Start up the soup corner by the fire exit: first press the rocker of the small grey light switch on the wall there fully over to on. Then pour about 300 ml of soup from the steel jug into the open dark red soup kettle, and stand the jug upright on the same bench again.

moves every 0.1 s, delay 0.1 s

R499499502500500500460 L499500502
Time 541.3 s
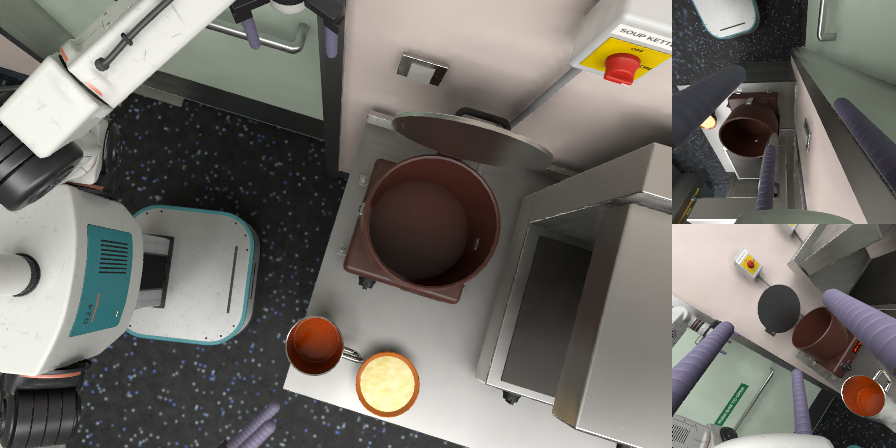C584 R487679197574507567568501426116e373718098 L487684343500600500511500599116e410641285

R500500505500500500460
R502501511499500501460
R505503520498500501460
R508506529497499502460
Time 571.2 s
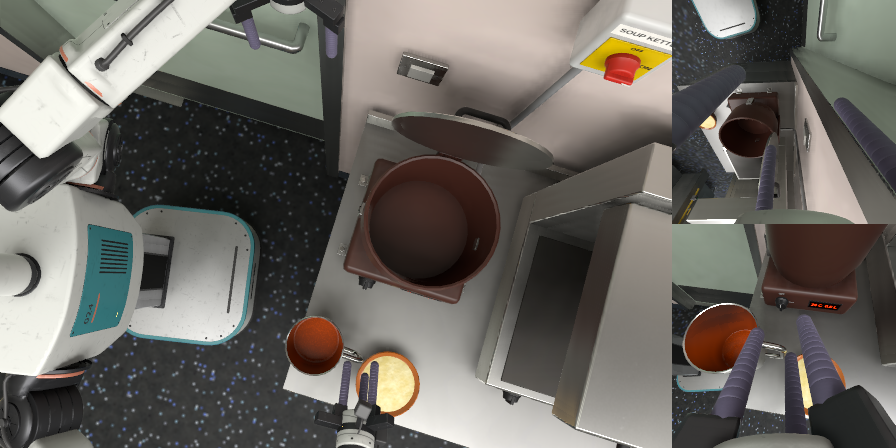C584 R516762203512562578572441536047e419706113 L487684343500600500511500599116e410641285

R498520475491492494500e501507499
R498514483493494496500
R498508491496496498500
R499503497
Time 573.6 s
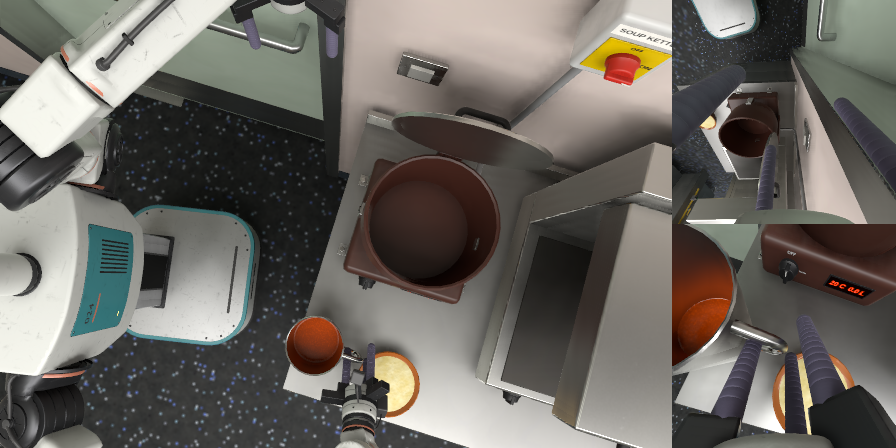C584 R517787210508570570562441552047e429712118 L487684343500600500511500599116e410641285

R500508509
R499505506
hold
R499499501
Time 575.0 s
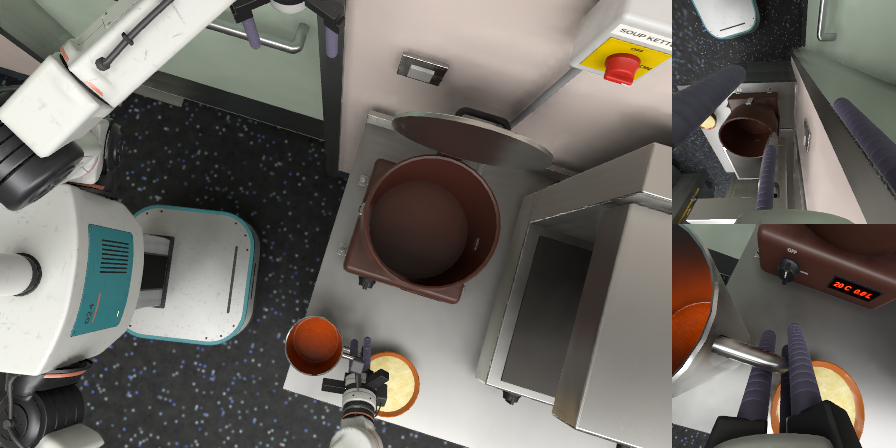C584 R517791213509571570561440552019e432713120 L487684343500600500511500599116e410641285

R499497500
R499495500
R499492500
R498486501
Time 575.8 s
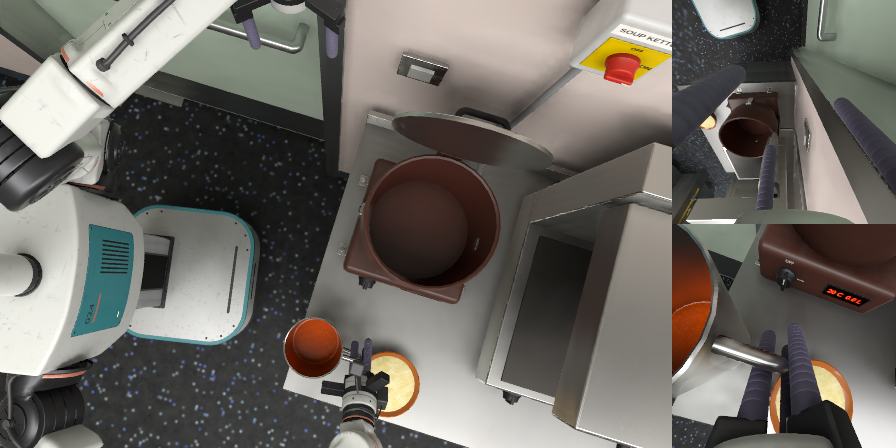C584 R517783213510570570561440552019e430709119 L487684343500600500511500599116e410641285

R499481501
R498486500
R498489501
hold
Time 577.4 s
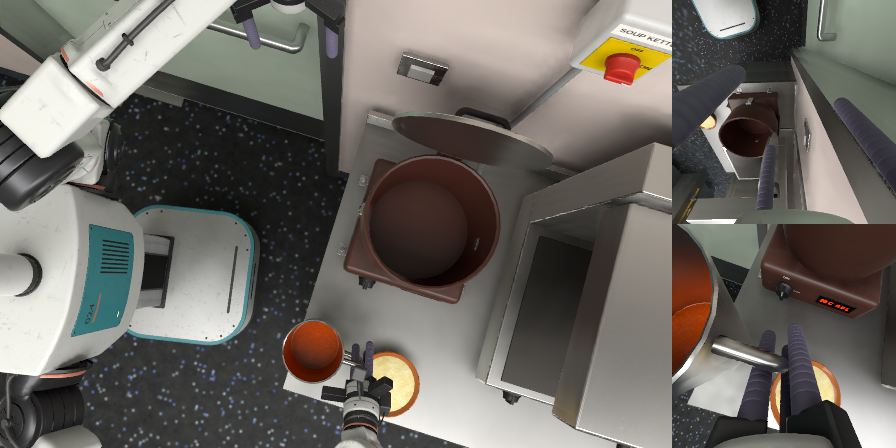C584 R518775213509570571561440551019e429707120 L487684343500600500511500599116e410641285

R511479506
R517472507
R521467508e516493517
R525463509
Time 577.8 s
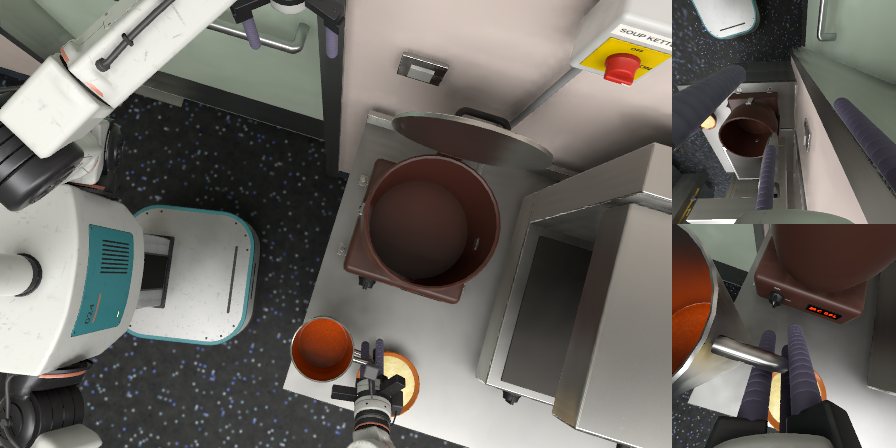C584 R525765215508570571562441552019e434703126 L487684343500600500511500599116e410641285

R527460508
R528457507500501501500
R528456505500501500500
R528455504499501498500e516492527
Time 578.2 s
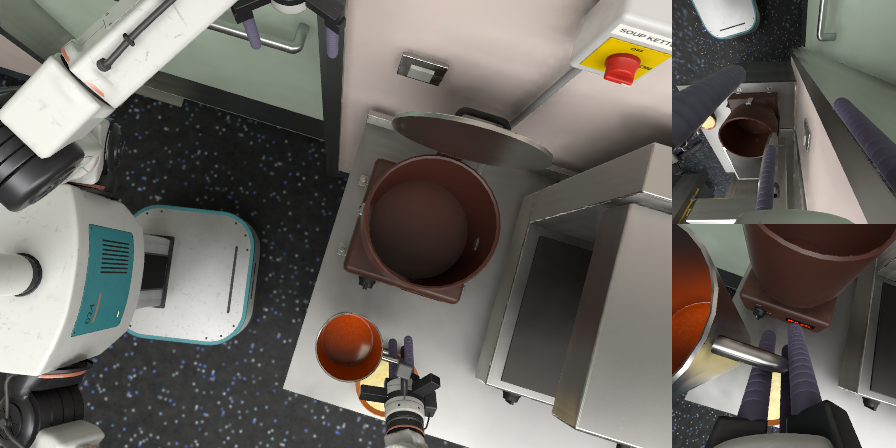C584 R538748219508571570561441552019e442697137 L487684343500600500511500599116e410641285

R527455502499501497500e515493528
R527456502499501496500e514492531
R528455503498501495500e515492534
R528455506497500493500e516492537 Le504502503
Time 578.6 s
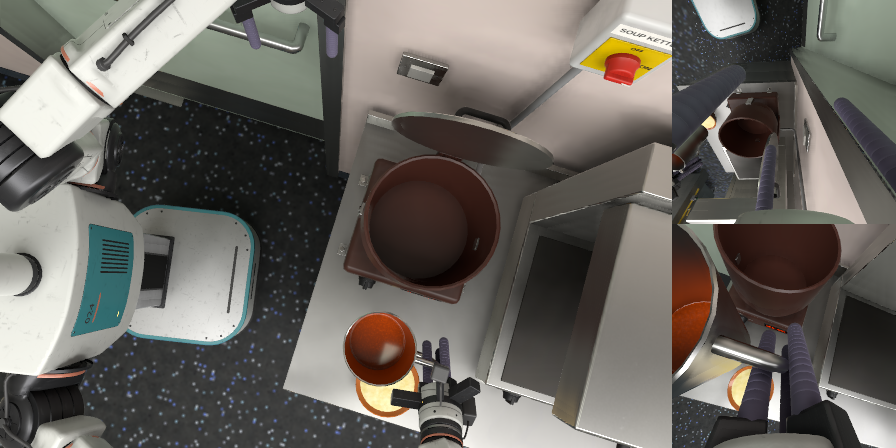C584 R551729220514572568556437554019e448692149 L487684343500600500511500599116e410641285

R528458509497500491500e514494541
R529461513496501489500e514496542 Le504504503
R529463515496501488500e512498547
R527469519495500488500e513501549 Le504504503
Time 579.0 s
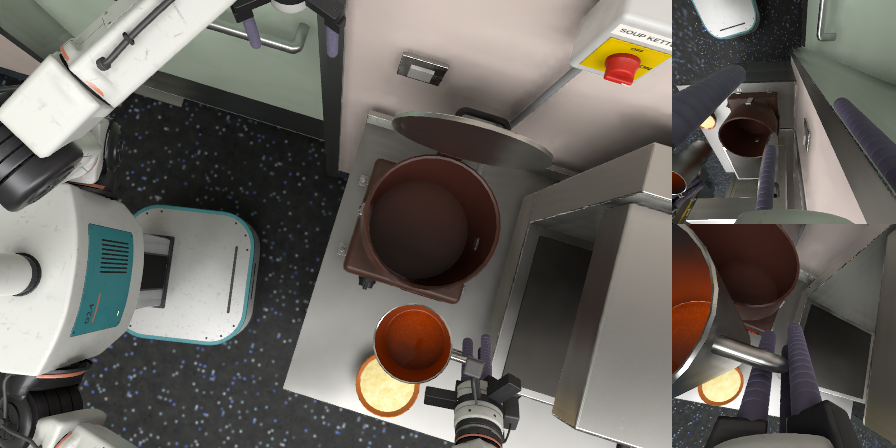C584 R564714223526572564546432557019e452689162 L487684343500600500511500599116e410641285

R526473524495501487500e510504550
R524480528495501486500e508506546 Le504505504
R522485531495500486500e505507544
R519490533494500486500e504508537 Le504504503
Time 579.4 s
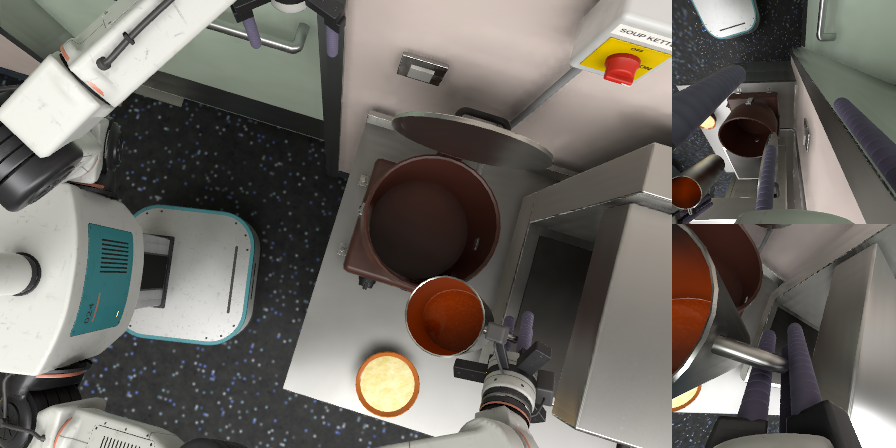C584 R577703234543569559530428563019e456688180 L487684343500600500511500599116e410641285

R517494534495500486500e501507529
R513498532495500488500e500507524 Le504506504
R510498528495500489500e499506522
R506500523495500491500e500507519 Le504506504
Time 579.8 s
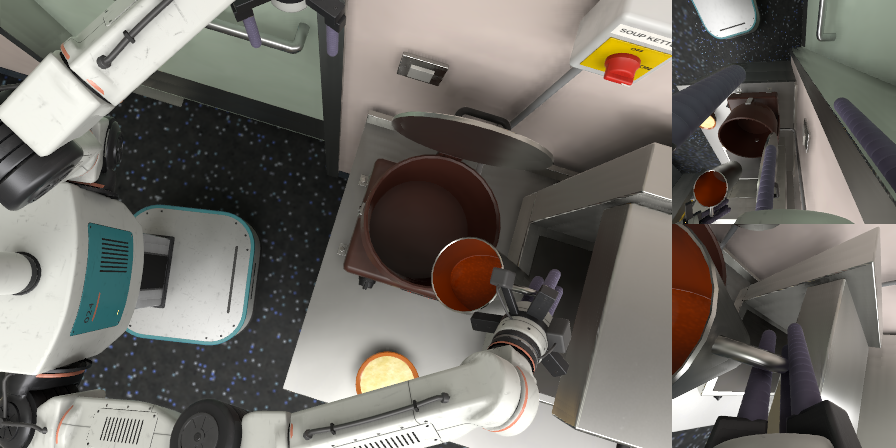C584 R588700250559560554512428568019e458689191 L487684343500600500511500599116e410640285

R504499518497500493500e499507516
R501500512497500496500e500508513 Le504505504
R499498506498500498500e499507509
Re500506506 Le504505503
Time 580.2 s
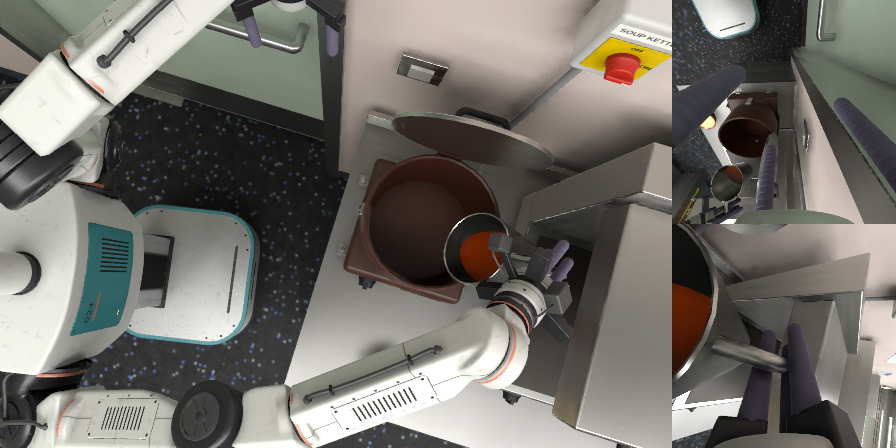C584 R592700259567555550502431572019e458690197 L487684343500600500511500599116e410640285

R496497498500500500500e498504505 Le504507504
Re497506505
Re500505506 Le504505503
Re500504505 Le504504503
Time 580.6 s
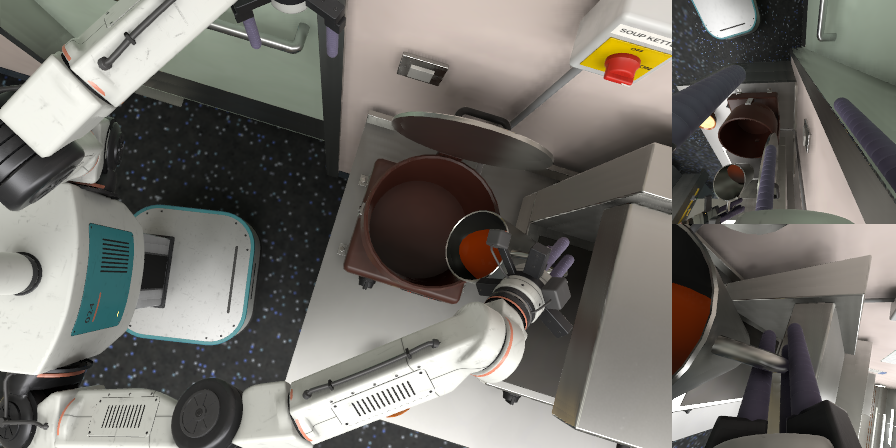C584 R592700260568554550501431573019e458690197 L487684343500600500511500599116e410640285

hold
R495498498
hold
R494498498499501499500
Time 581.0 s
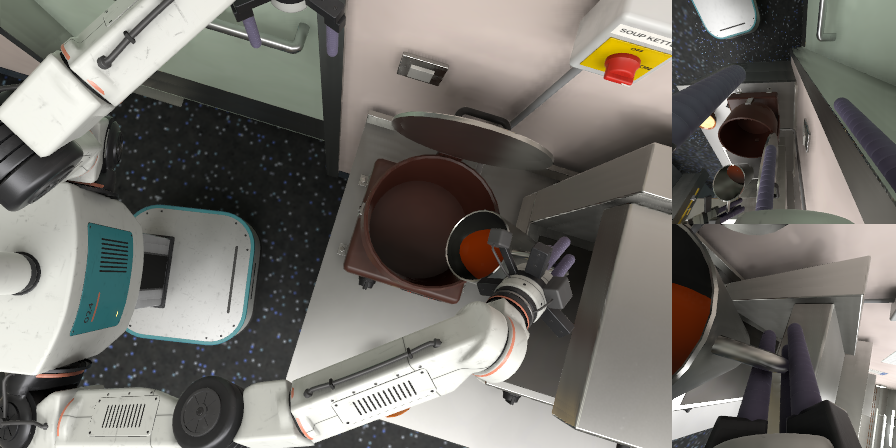C584 R592701260567555550501431573019e458690197 L487684343500600500511500599116e410640284

R492497499499501497500
R490497500498500495500
R490496500498500495500
R490497501498500495500
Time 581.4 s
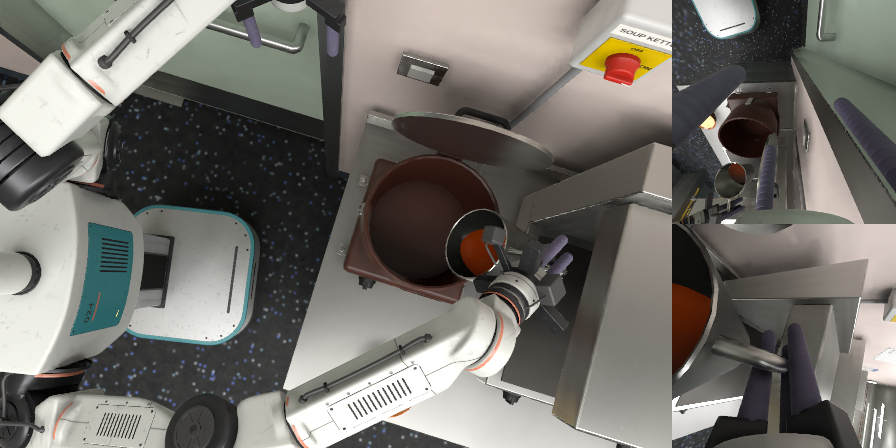C584 R591701261572550548497433574019e456684189 L487684343500600500511500599116e410640284

R490497501498500495500
R491497501498500495500
R491497501498501495500
R491497501497500495500
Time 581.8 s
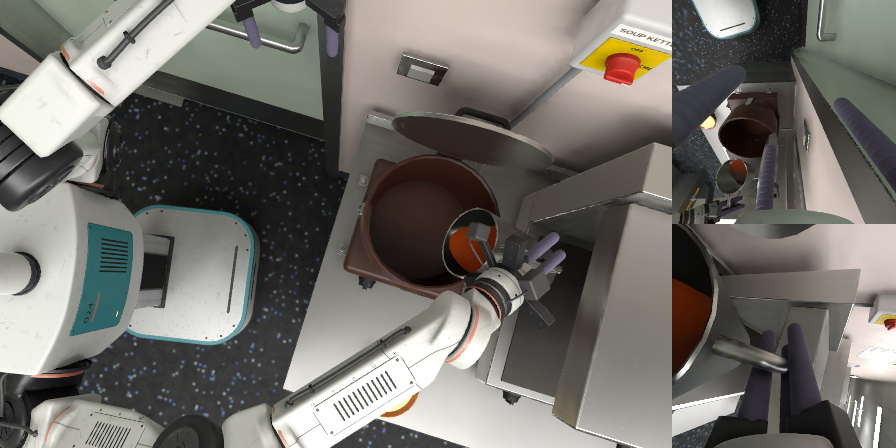C584 R589701262576544547491435576019e452678185 L487684343500600500511500599116e410640284

R490497501497500495500
R491497501498500495500
R491497501498500496500
R491497501498500497500
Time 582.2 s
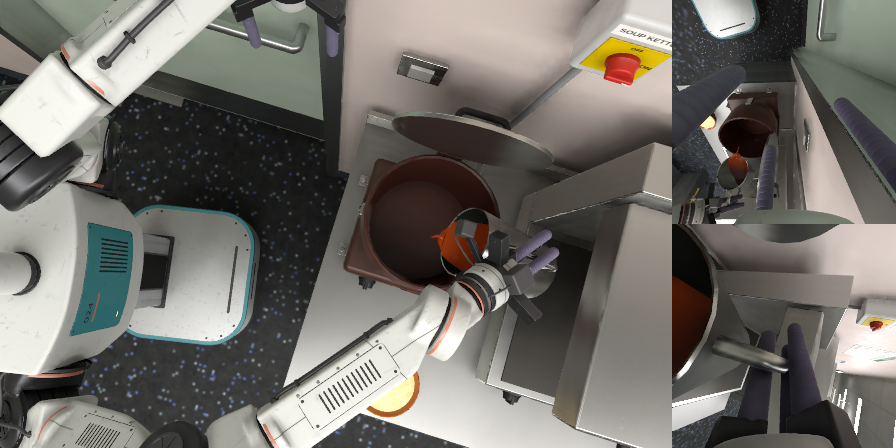C584 R586701263580539546485439578019e448672185 L487684343500600500511500599116e410640284

R492497500498500496500
R492497500498500496500
R492497500497500496500
R492497501498500496500
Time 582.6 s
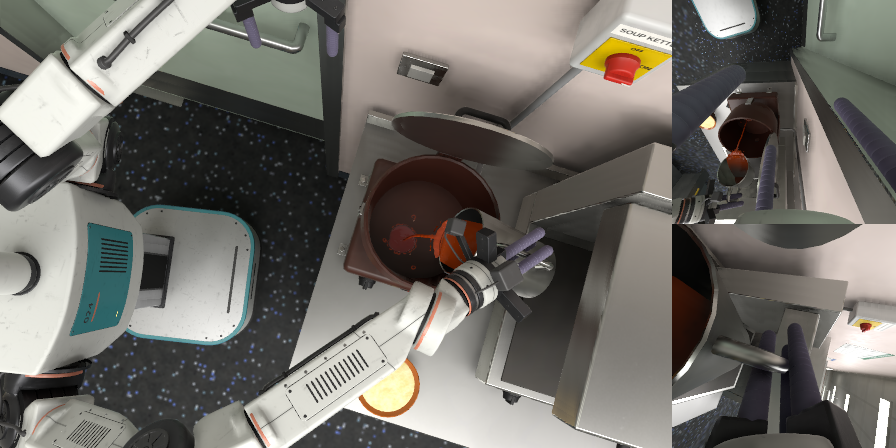C584 R584701264583534545481442579019e444667188 L487684343500600500511500599116e410640284

R492497501498500496500
R493498500498501497500
R493498500498501497500
R493498500498500497500
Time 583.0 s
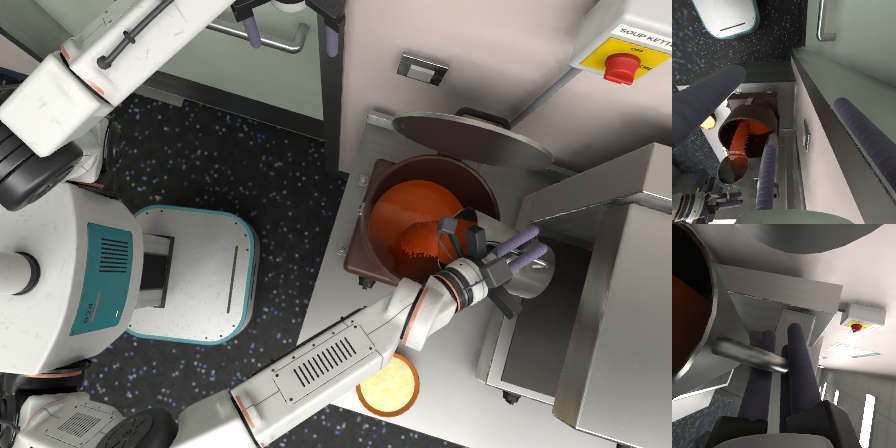C584 R582701264585530544478445581019e440662194 L487684343500600500511500599116e410640284

R494497500498500497500
R495497499499500498500
R494498500499500498500
R495498499499500498500
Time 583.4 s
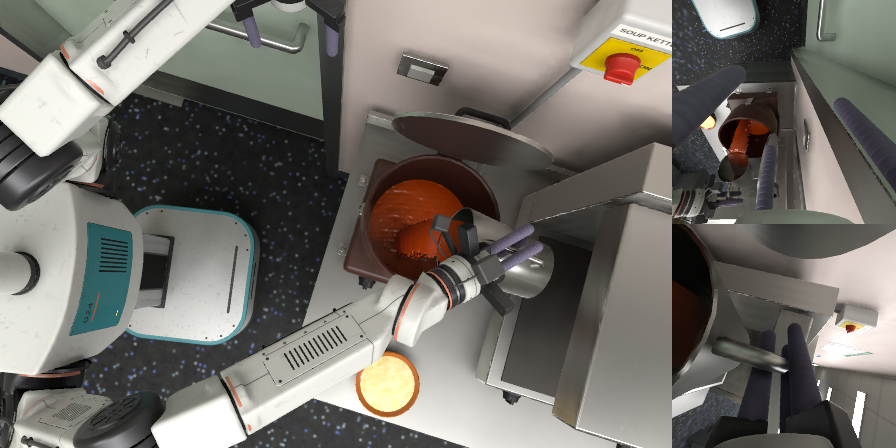C584 R580701265586528543476447581019e437659199 L487684343500600500511500599116e410640284

R495498500499500498500
R495497499499500498500
R495498499499500498500
R496498499
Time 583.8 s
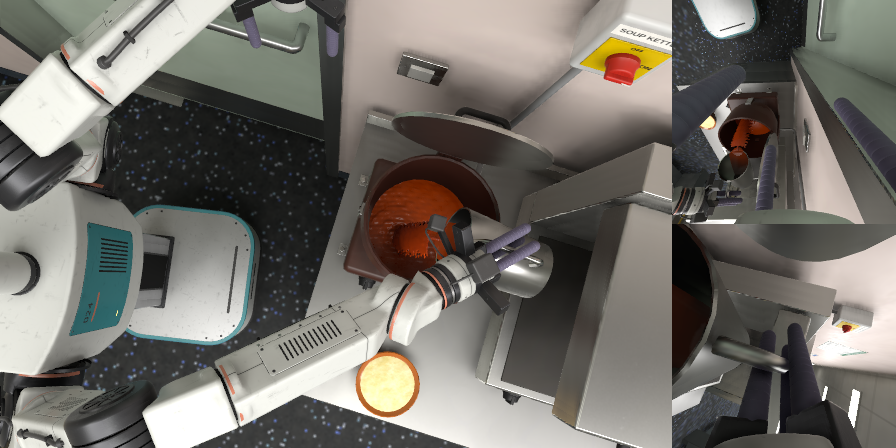C584 R579701265586526543474449582019e435658203 L487684343500600500511500599116e410640284

R497497499499500499500
R497497499
R497498499500500499500
hold
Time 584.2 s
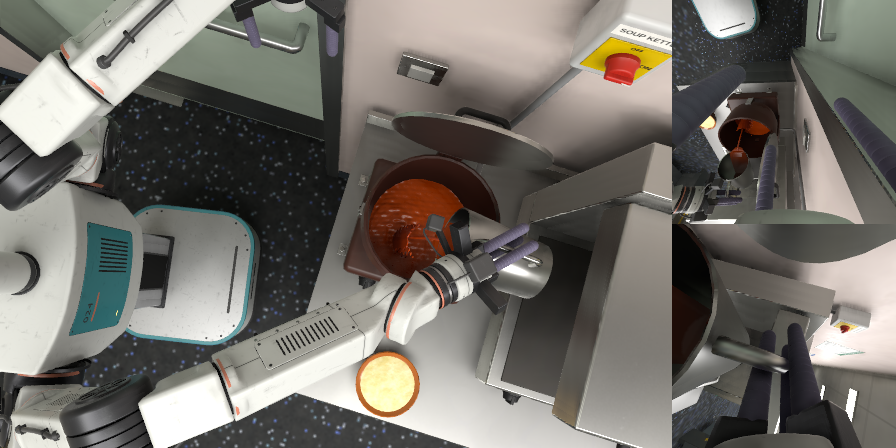C584 R579701265587525543474450582019e434658204 L487684343500600500511500599116e410640284

R497498500
R499498500500500502500
R503498498501500504500
R507497495502500506500
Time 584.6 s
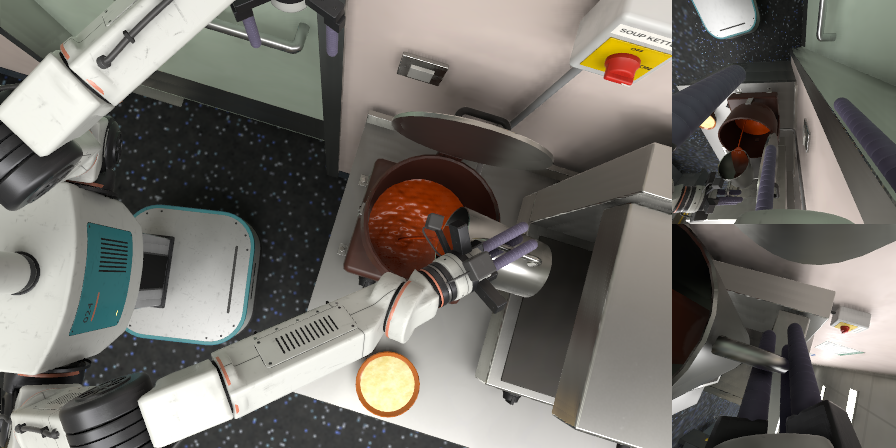C584 R579701266586527543475449582019e436659200 L487684344500600500511500599116e410640285

R509497493503500508500
R510496492504500509500
R510496494504500509500
R509497495505500509500
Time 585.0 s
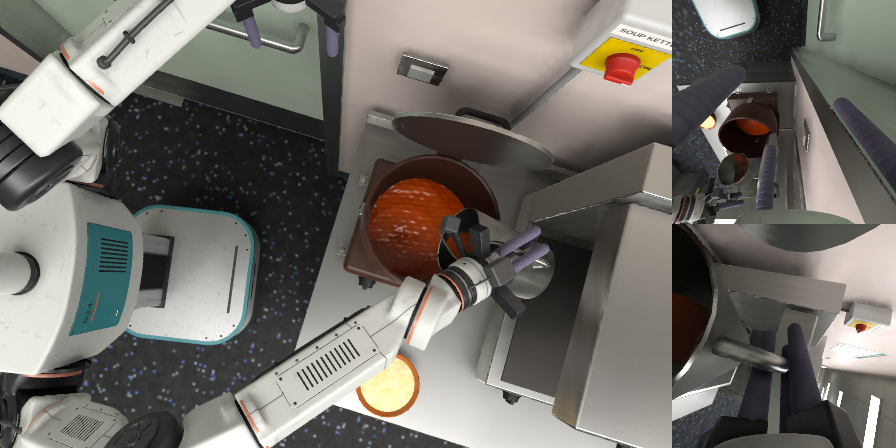C584 R585701263582537544483442580019e447670186 L487684343500600500511500599116e410640285

R508497496505499510500
R506497497503499508500
R503498498502500505500
R500498500502500502500
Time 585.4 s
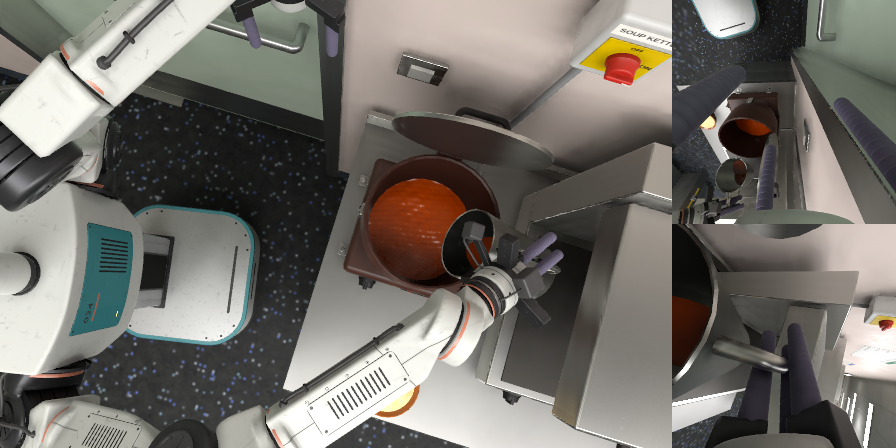C584 R589701262576545546491437577019e453679185 L487684343500600500511500599116e410640284

R498497500501500501500
hold
hold
hold
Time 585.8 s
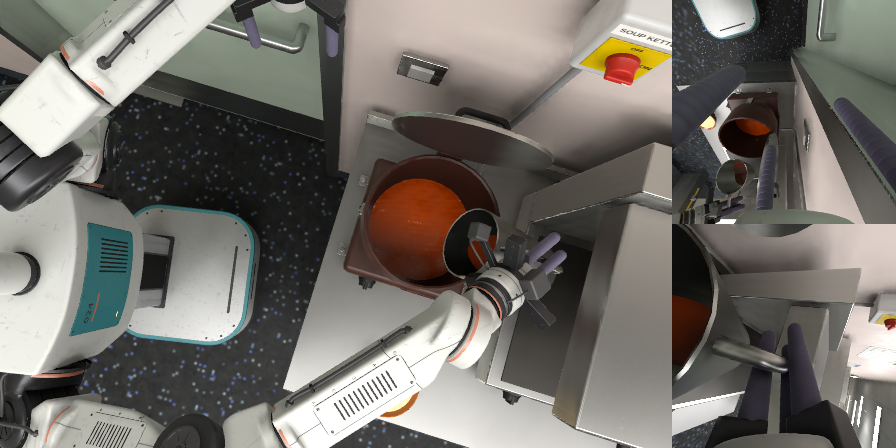C584 R589701262575546547492435576019e454681186 L487684343500600500511500599116e410640284

hold
R497498498
hold
hold
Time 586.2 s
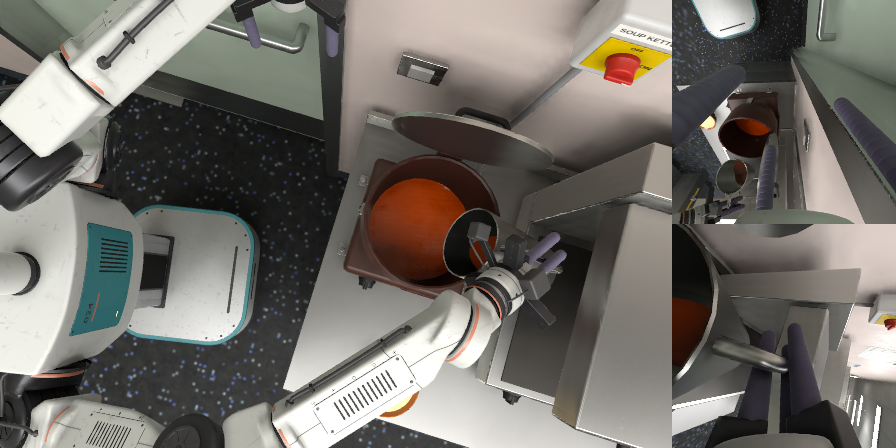C584 R589701262575546547492435576019e454681186 L487684343500600500511500599116e410640284

R496497498
hold
hold
R496497495501500502500e503511501 Le503506504
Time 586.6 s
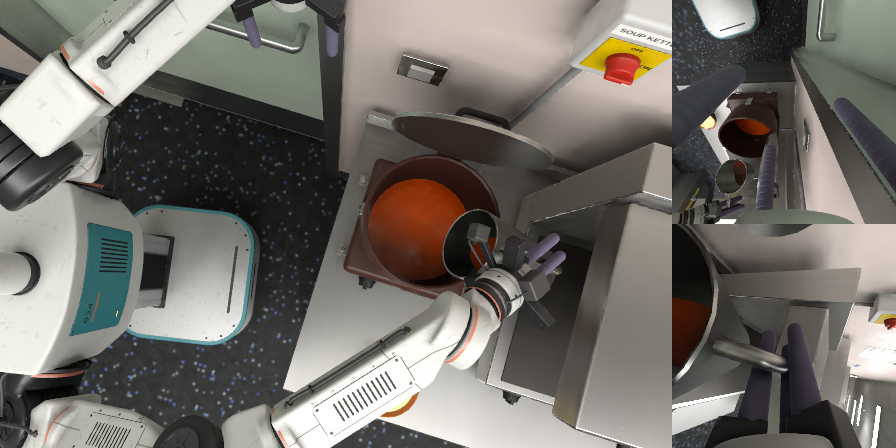C584 R589701261575546547492435576019e453680186 L487684343500600500511500599116e410640284

R494497489501500504500
R492496480502499506500
R489495473504498509500
R485498464504498513500
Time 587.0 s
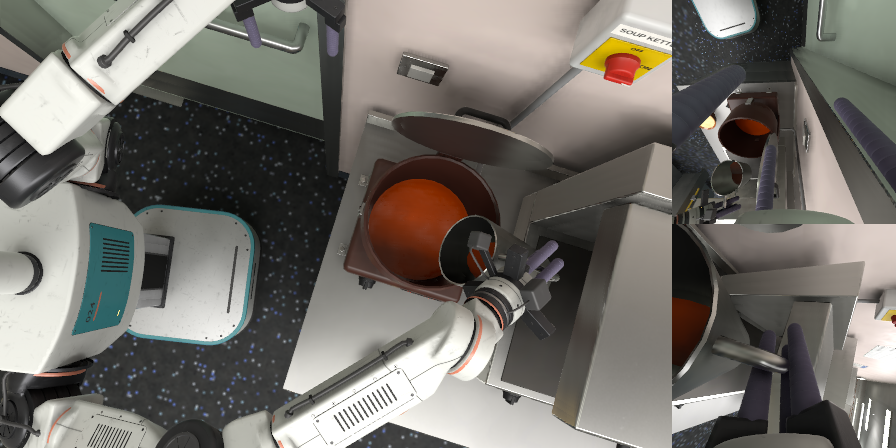C584 R587701256571550549497433574019e453682180 L487684344500600500511500599116e410641285

R482499460505498515500
R480502459506497516500
R478507460505497516500
R475513463505497517500
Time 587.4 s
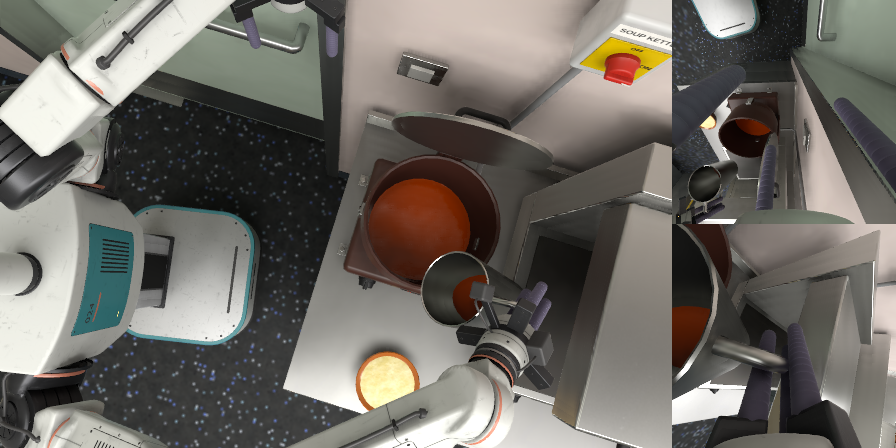C584 R580702238556561556511428568019e453684171 L487684343500600500511500599116e410641285

R472518468505496518500
R470525473504496517500e502517481
R468531478504497517500
R466536484504497517500 L498499500
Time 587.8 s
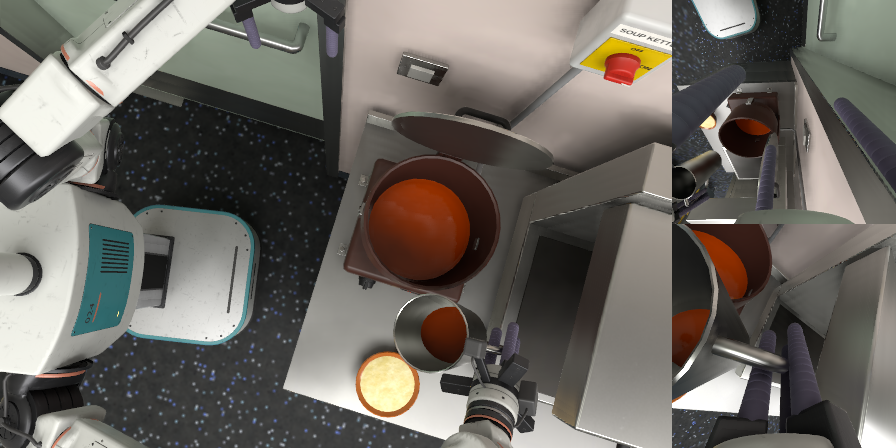C584 R569712225536569562526428564019e451689159 L487684343500600500511500599116e410641285

R466540490503496516500
R466543496503496514500
R467545500502496514500
R468546503502496513500e501521487
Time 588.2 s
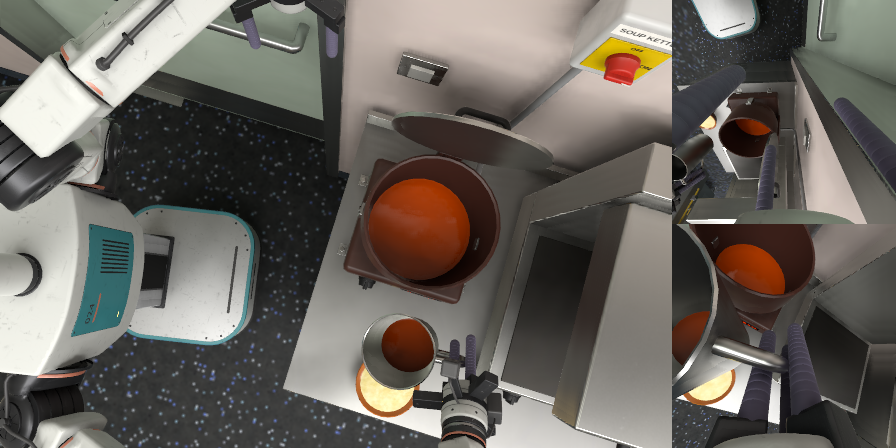C584 R557727221520571567536431562019e449693151 L487684343500600500511500599116e410641285

R469546505502496512500e502522489
R470547506501497511500e502521491
R471545507500496510500
R471544506501496509500
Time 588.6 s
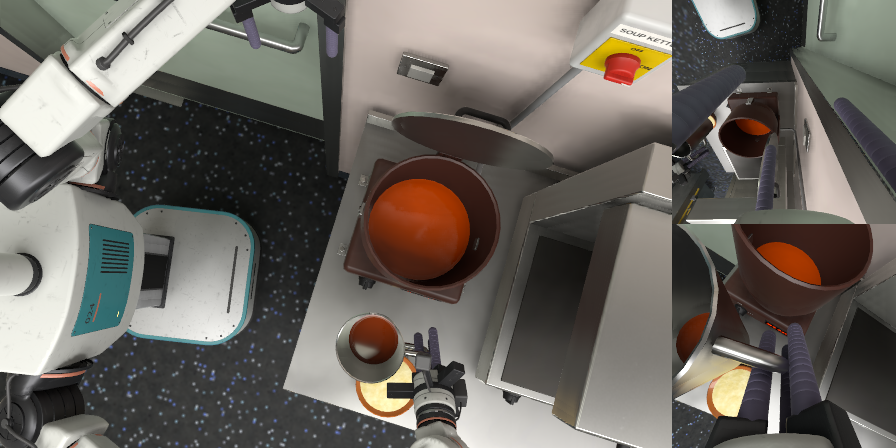C584 R544749223506572570544436563019e448701143 L487684343500600500511500599116e410641285

R471545504501496508500
R472544500500495506500
R475542497500494504500e501522494
R478538494500494503500e502523495
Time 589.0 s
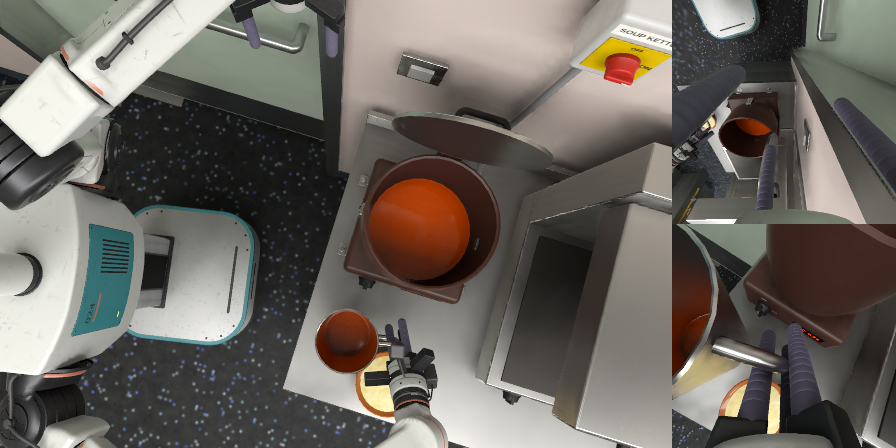C584 R531772224494571570545439566019e447711137 L487684343500600500511500599116e410641285

R482533494500495503500
R487526494499497503500
R491520495499498503500
R495514497
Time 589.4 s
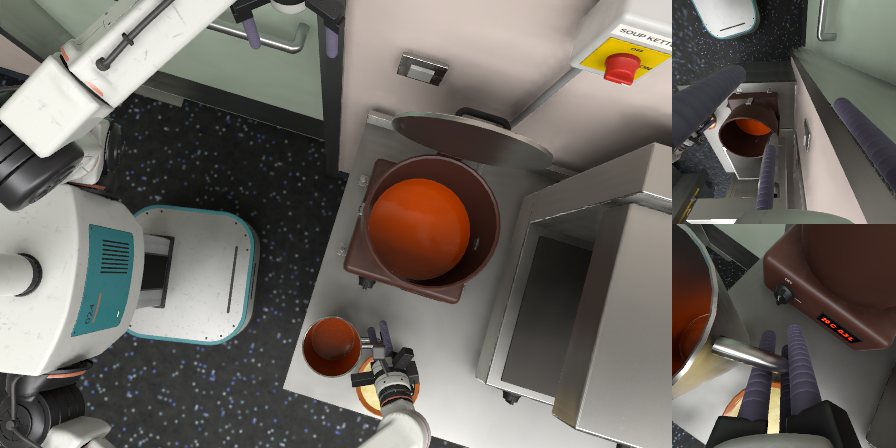C584 R525787221488571570541440568019e447717135 L487684343500600500511500599116e410641285

R497508500
R498503500
R498501500
R498499500500500502500
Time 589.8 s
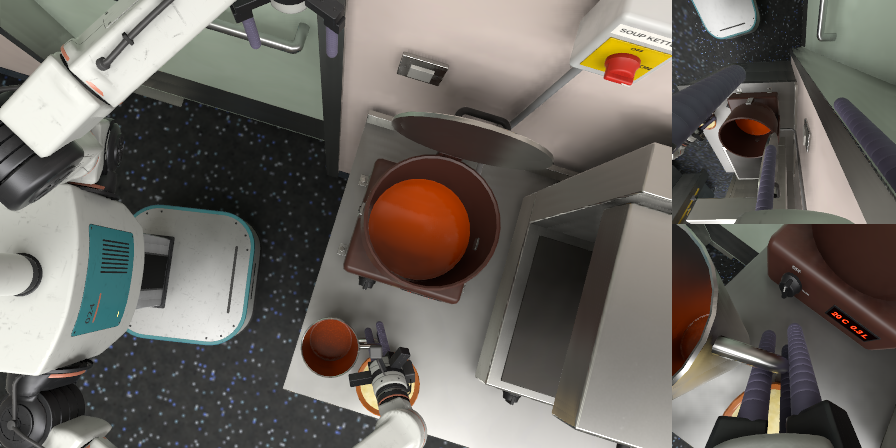C584 R525791221488571569541440569019e447718135 L487684343500600500511500599116e410641285

hold
hold
R499500501500500500527
hold
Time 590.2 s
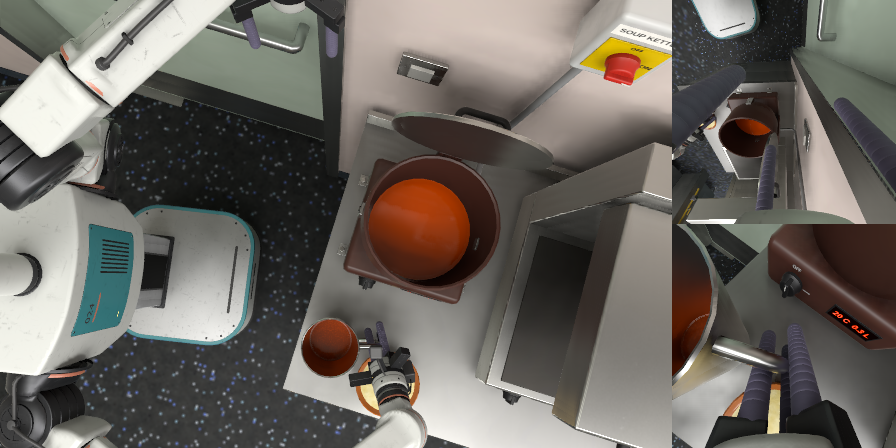C584 R525791221487571569541440569019e447718135 L487684343500600500511500599116e410641285

hold
R498499500
R499498498
R499495496
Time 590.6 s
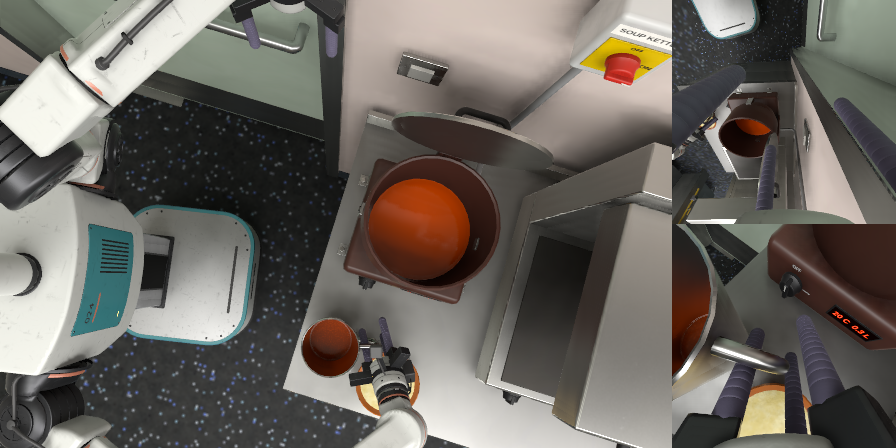C584 R525791221487571570541440569046e447718135 L487684343500600500511500599116e410641285

R500491492
R501485487
R503479481e498497497
R504474475e495495495
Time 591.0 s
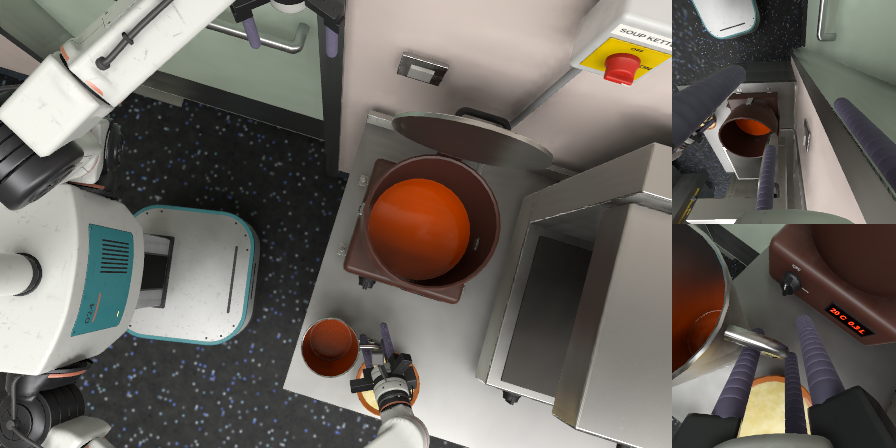C584 R525786216487571569541440569046e445716133 L487684343500600500511500599116e410641285

R503472474e496494496
R503473475
R502478480
R501484486
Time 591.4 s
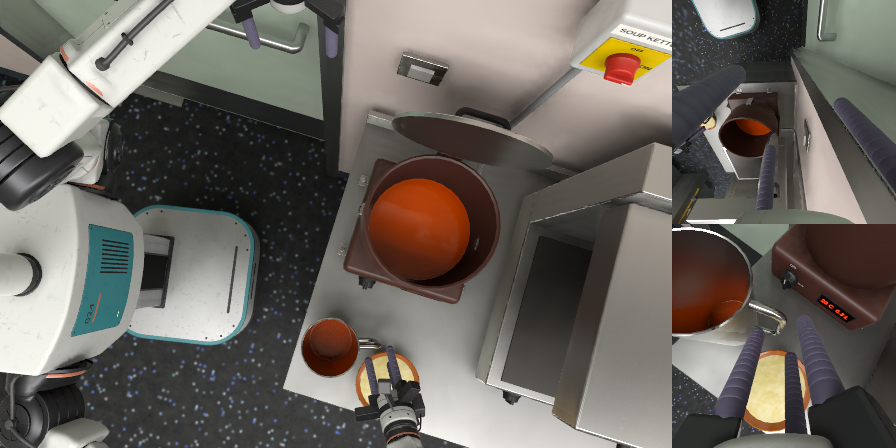C584 R527776206487571570541440568046e443714131 L487684343500600500511500599116e410641285

R500491493
R500496498
hold
hold
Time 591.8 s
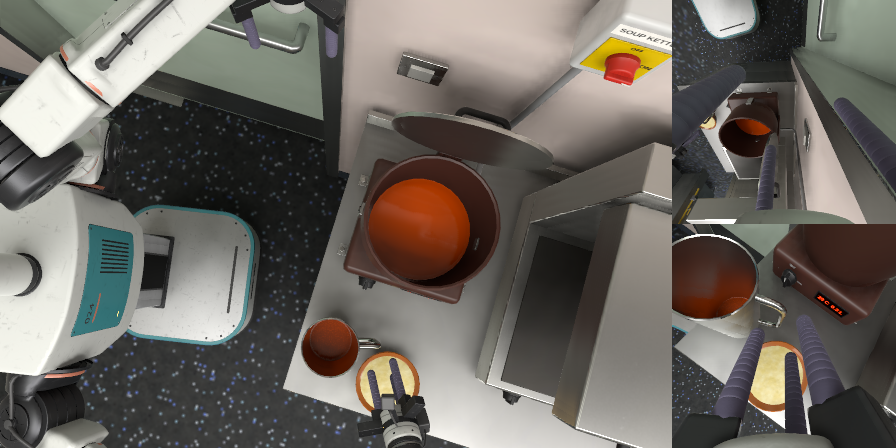C584 R528772202487571570541440569046e442712131 L487684343500600500511500599116e410641285

hold
hold
hold
R500499502
